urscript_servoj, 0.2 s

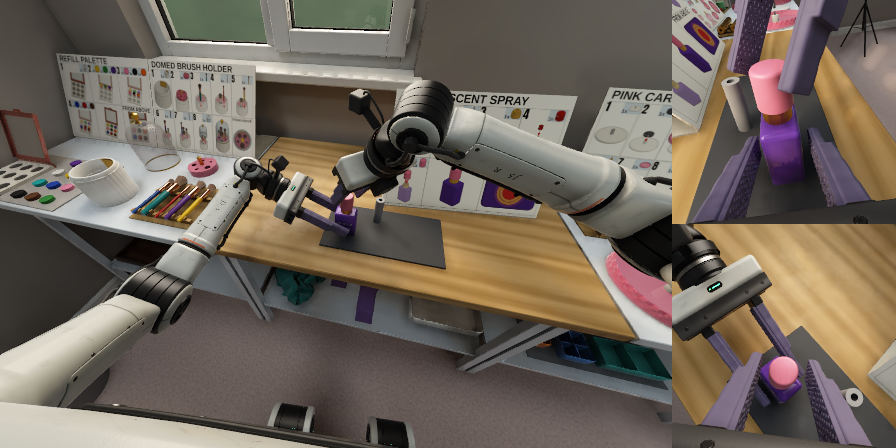R joints 82 21 -74 101 -117 79 41, 538 32 124, 45 33 -83, 60 -80 0, 48. L joints 44 16 -22 65 -88 90 -76, 538 32 36, -10 -90 -42, -99 11 0, 52. Torso joints 215. Base. Camera 149 10 444, 68 8 -73, 12 -99 0
servoj([1.4349, 0.3679, -1.2857, 1.7612, -2.0384, 1.3746, 0.7092]) # right
rq_move(160) # right
servoj([0.7714, 0.2804, -0.3888, 1.1263, -1.5406, 1.5687, -1.3263]) # left
rq_move(152) # left
set_torso([0.215])
set_base([0.000, 0.000, 0.0000])

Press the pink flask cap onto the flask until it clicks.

servoj([1.4452, 0.3662, -1.2791, 1.7609, -2.0281, 1.3841, 0.7091]) # right
servoj([0.7762, 0.2896, -0.3843, 1.1248, -1.5335, 1.5785, -1.3267]) # left
set_base([0.000, 0.000, 0.0001])
